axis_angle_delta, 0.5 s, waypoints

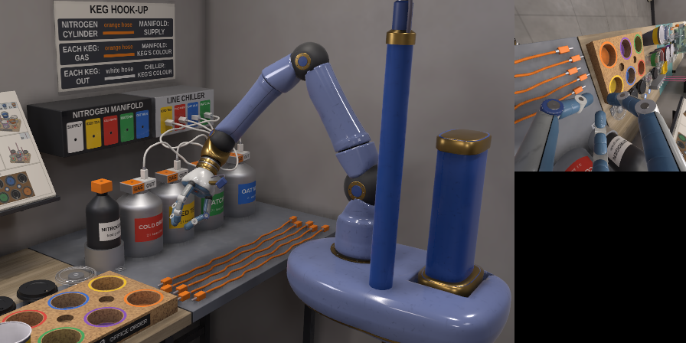R 458 235 166, -4 69 -72, 73 51 46, 24, tips 0 -20 147, 17 10 147, -17 10 147. Base. Camera -568 1346 702, 56 -79 -26, -81 -58 2

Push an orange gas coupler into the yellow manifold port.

position: 1.5 0.9 -11.2; rotation: 0.33 0.81 -0.48 10.1; gripper: 2.4; thumb: 0.0 0.0 -0.1; index: 0.0 0.0 0.0; middle: 0.0 0.0 0.0
base: 0.0 0.0 0.0
